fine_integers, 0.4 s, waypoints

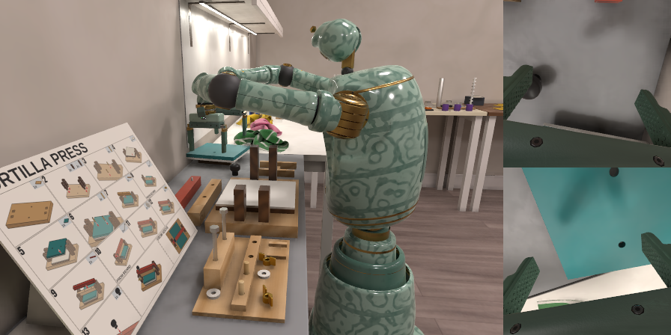R 563 -126 122, 1 -10 -100, 100 1 1, 110. L 560 102 106, -2 5 -100, 100 1 -2, 110. Base. Camera 44 1201 397, 30 -91 -29, -95 -31 -1
56335,-12626,12206,21573,21778,-993,10967,55978,10205,10579,-21774,-21951,-414,10995,0,0,0

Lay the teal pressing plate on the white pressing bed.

60430,-21726,9184,21889,21960,-506,10967,59850,942,8588,-21872,-22040,-401,10995,24,-22,-5
